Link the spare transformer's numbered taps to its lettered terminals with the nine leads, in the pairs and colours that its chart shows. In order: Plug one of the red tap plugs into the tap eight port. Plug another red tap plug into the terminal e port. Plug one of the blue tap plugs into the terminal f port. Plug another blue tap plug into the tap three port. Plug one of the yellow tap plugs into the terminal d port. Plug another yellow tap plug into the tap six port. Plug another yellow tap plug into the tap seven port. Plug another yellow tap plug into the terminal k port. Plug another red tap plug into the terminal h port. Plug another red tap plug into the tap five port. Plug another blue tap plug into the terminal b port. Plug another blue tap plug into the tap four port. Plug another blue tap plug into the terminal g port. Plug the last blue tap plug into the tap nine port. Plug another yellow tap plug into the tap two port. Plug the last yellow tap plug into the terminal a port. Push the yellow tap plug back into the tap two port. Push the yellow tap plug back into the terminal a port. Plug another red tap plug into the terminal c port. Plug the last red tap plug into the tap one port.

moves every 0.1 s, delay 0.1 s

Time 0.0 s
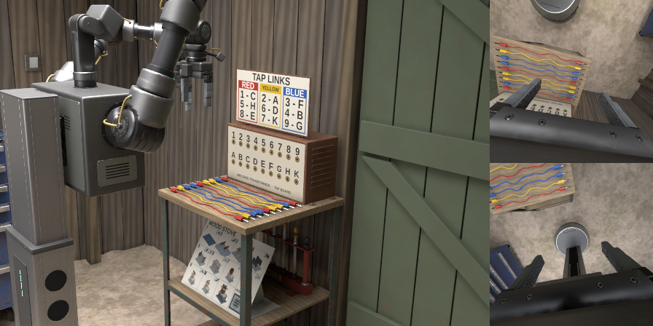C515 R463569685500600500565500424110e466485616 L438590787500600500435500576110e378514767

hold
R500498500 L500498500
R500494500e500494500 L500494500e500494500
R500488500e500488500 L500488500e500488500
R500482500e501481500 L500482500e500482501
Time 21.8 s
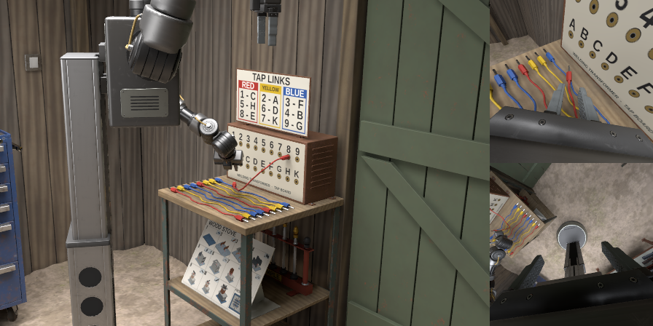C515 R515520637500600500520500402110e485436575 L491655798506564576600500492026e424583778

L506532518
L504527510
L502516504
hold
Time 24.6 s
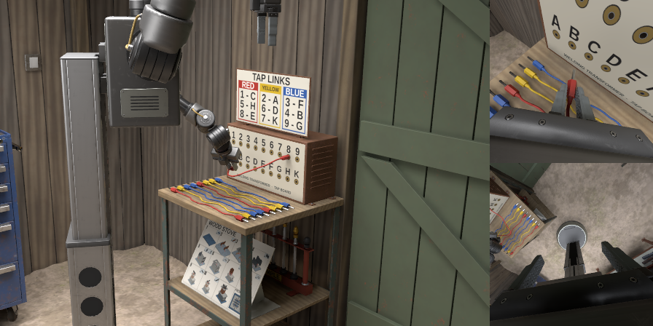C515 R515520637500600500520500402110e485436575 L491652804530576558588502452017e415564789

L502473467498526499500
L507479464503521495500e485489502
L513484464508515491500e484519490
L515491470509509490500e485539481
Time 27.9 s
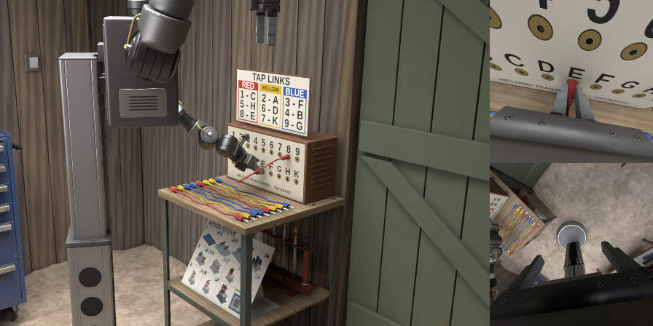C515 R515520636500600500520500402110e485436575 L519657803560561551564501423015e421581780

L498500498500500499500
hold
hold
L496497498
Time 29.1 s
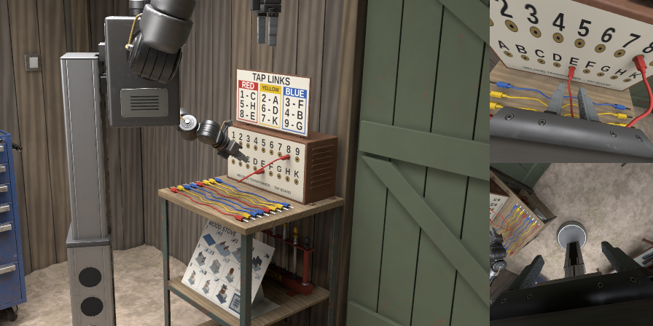C515 R515520637500600500520500402110e485436575 L499637786561561550564500423026e407567787

L492478460500508501500
L508487453500514502490
L522496449499519502500
L528504449499521501495
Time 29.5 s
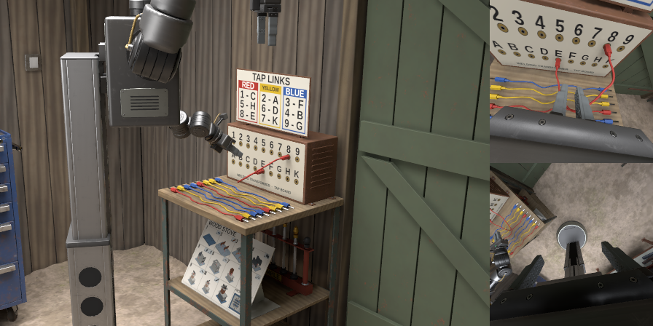C515 R515520637500600500520500402110e485436575 L500631768568563539549501413015e407570785

L526515453499524501500
L521526456499527501500
L513536464499529501500
L506543471499529501496
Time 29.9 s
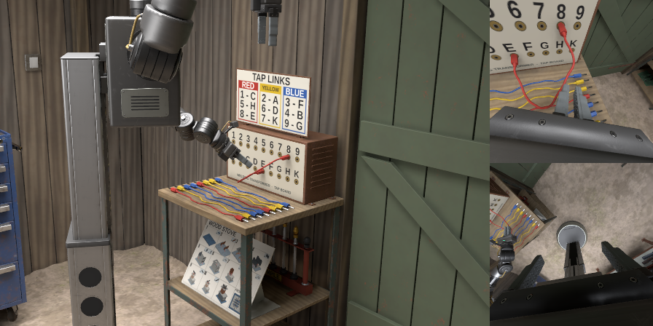C515 R516520637500600500520500402110e485436575 L509640750576564513516501401010e411573784

L504546478500529500500
L507544485500528500495
L517536500502524500500
L528524517503519500500
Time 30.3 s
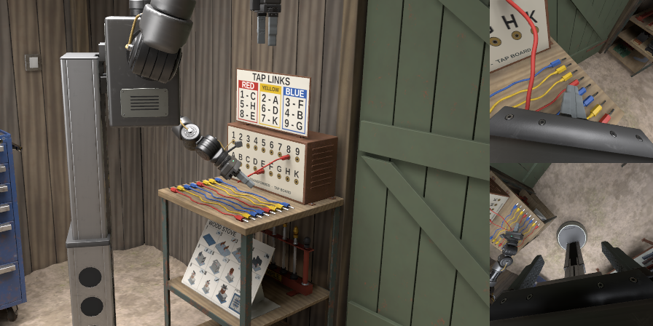C515 R515520637500600500520500402110e485436575 L513657744576564485478502402000e417576783

L535514528504514500500
L537507533504511499500
L536503534504509499500
L535503533504508499500
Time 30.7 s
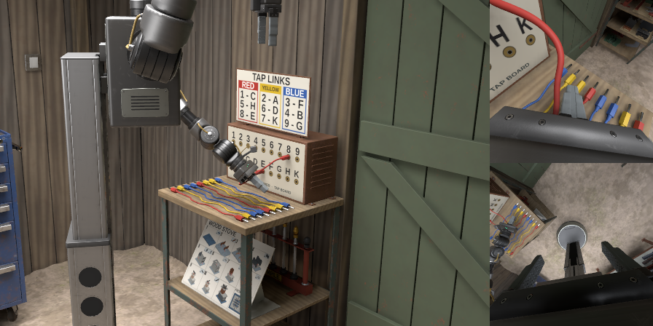C515 R516520637500600500520500402110e485436575 L527662756573564475462508408000e428577782

L527511522503505499500
L517518510502503500500
L507515502
L502505501
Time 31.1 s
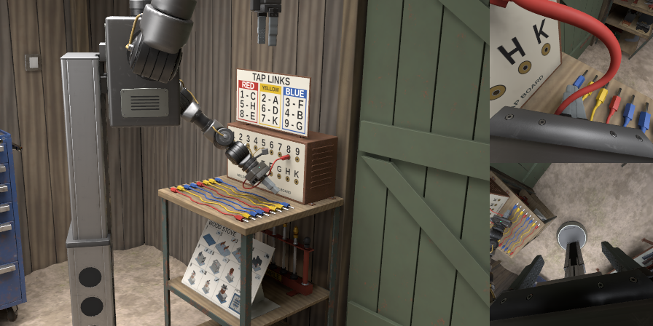C515 R516520637500600500520500402110e485436575 L536667762572564473457510410000e437580779

L500500500
hold
hold
hold
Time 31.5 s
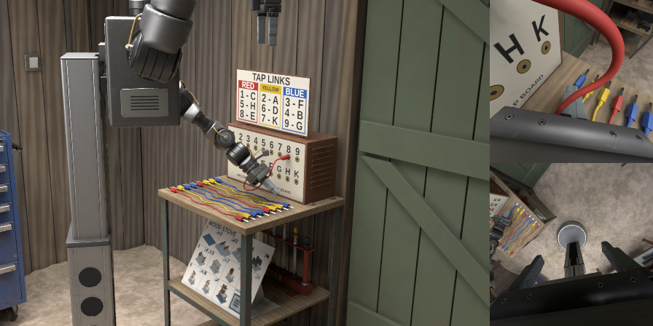C515 R515520637500600500520500402110e485436575 L536667762572564473457511410000e438581778

L505503490500504500530
L509506482500507500500
L515506482500506500500
L517505489500503500500
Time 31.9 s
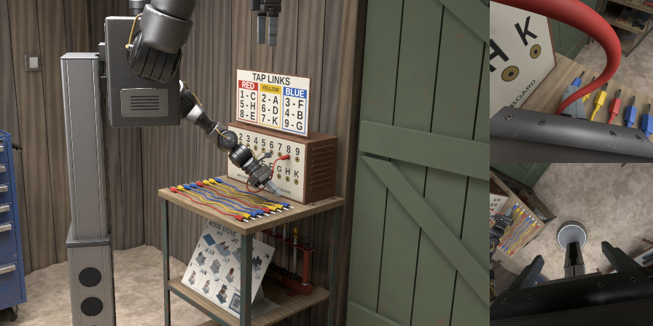C515 R515520637500600500520500402110e485436575 L539669757570564468451511413011e442582776

L515508494
L510513495
L504511497
L501505498
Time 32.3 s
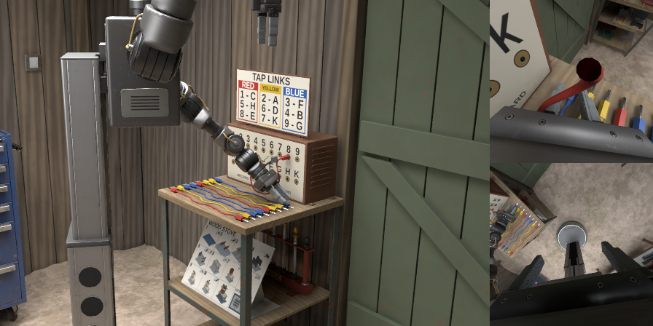C515 R515520637500600500520500402110e485436575 L544673755570564468451511414030e448585772

L498502496
L496502493
L497501495
L499501498
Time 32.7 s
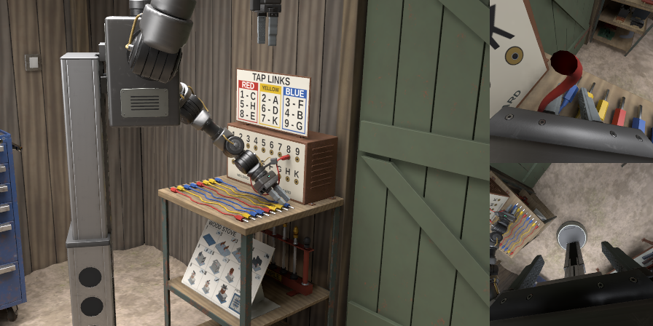C515 R515520637500600500520500402110e485436575 L542673753570564468451511414030e446586772

L501502502
L503503504
L503504504
L502505503
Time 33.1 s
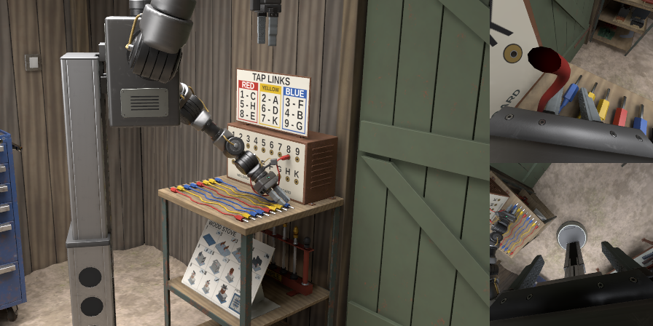C515 R515520637500600500520500402110e485436575 L543674754570564468451511414030e448586771

L500504501
L500502500499500500470
hold
hold
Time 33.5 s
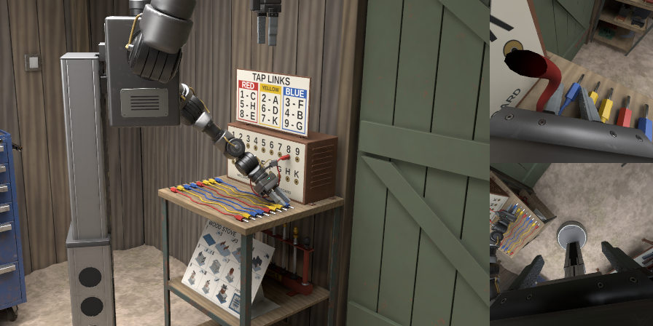C515 R515520637500600500520500402110e485436575 L543675755570563468451511414030e448587770

hold
hold
hold
L499499499
L498488499
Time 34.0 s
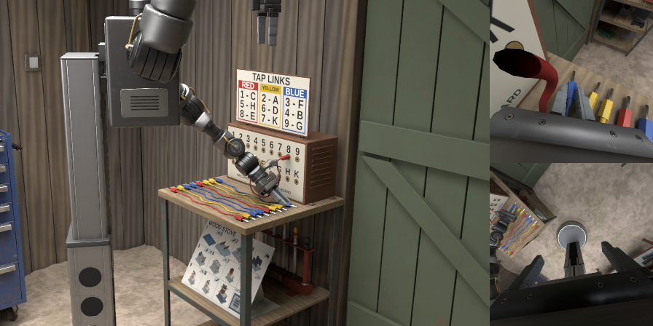C515 R515520637500600500520500402110e485436575 L543675755571563468451511414016e448587770

L496476497499499501500
L485472487498496501500
L471475474497492501500
L460480466496489501500
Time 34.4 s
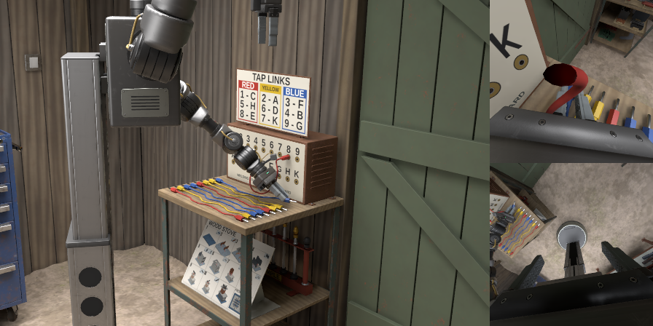C515 R516520637500600500520500402110e485436575 L539667751571564470454509412015e438582777

L457482464495488501500
L457481466495487501500
L459476473495486502500
L469465493497485501500
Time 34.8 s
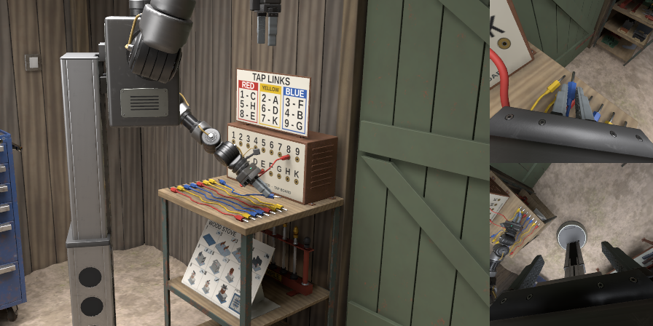C515 R515520637500600500520500402110e485436575 L522658737574564479471503404015e422580780

L478455512498485500500
L484450526499483500500
L488453533500481500500
L489461538500477500500
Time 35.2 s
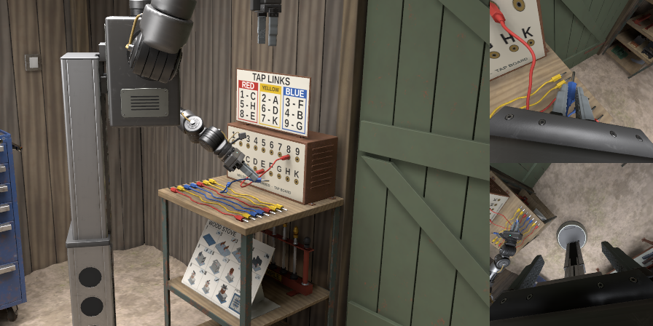C515 R515520637500600500520500402110e485436575 L512640743576564495493500400015e414568787

L489470540500473499500
L490477540500471499500
L490483540501471500500
L490486540501471500500
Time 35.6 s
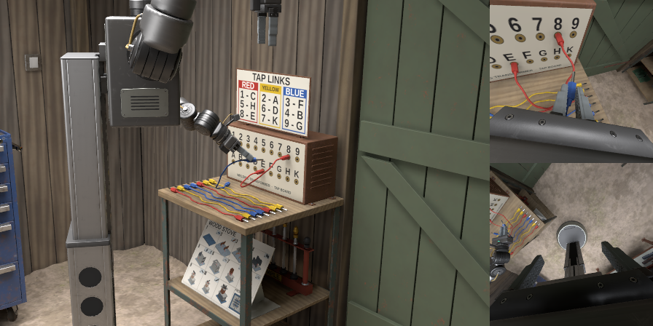C515 R515520637500600500520500402110e485436575 L508628759574564523530499405015e411564789

L492489539500471500500e504511495
L503497539500477500500e510505499
L516505540501483500500e513501501
L522511533500491500500
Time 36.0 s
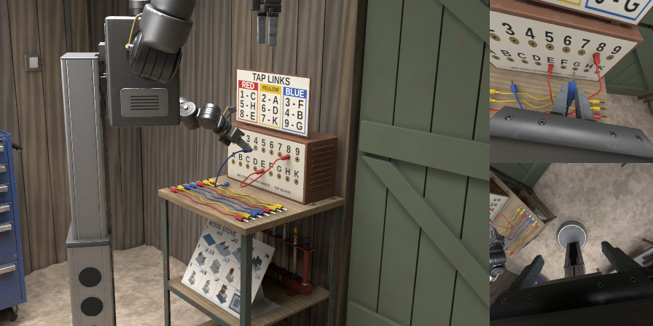C515 R515520637500600500520500402110e485436575 L507625775561564547561500421015e413566788

L521512524
L513509512
hold
hold
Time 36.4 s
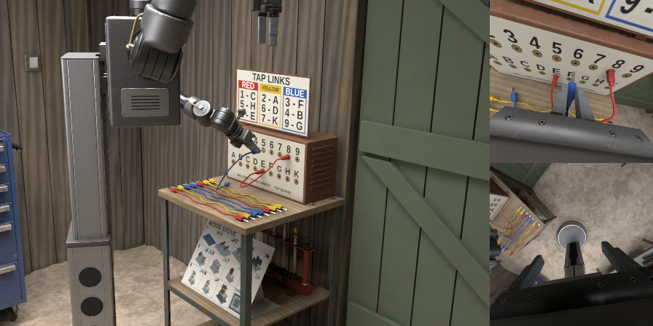C515 R516520637500600500520500402110e485436575 L514629784558564550565499424015e416567788

hold
hold
hold
hold
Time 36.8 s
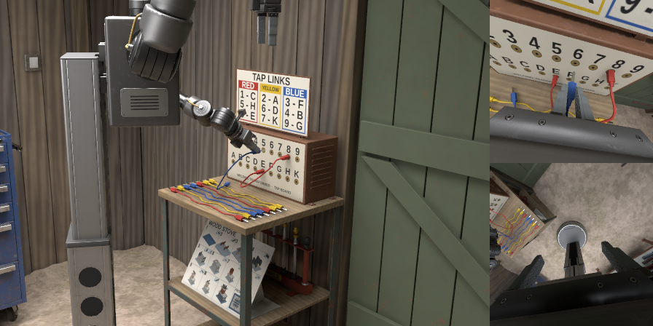C515 R515520637500600500520500402110e485436575 L514629783559564550565499424015e416567788

hold
L500513500501500500500
L501526500
L502536501502500499500
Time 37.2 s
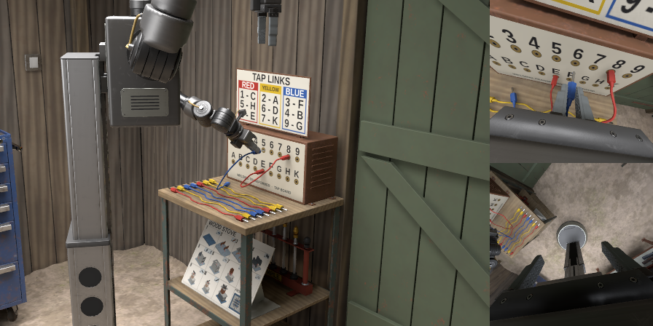C515 R515520637500600500520500402110e485436575 L514633783558564550565500424015e417571786

L504537503
L507537506
L509534509
L509530508
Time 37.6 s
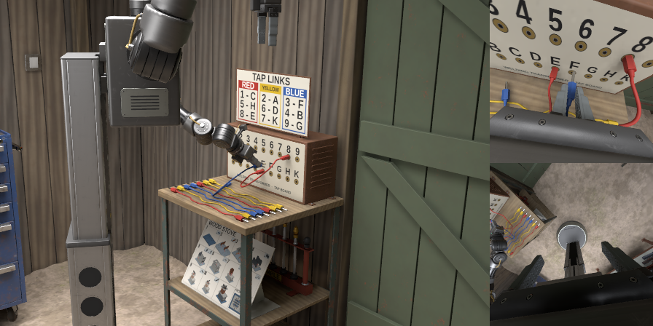C515 R515520637500600500520500402110e485436575 L517647785559562551565500424015e420580780

L506524505
L503514502
hold
L500500500
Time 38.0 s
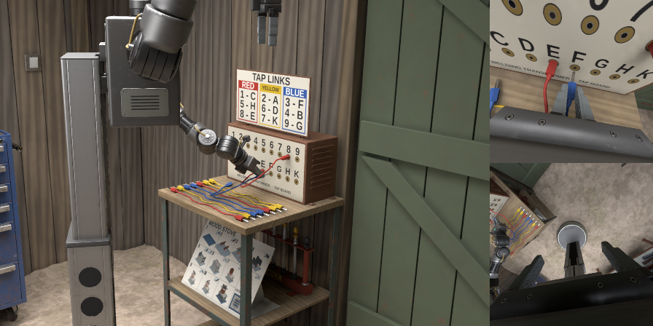C515 R516520637500600500520500402110e485436575 L519656787559562551565500424015e422583778

hold
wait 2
L502500501501500499500
L504500503
L506500505
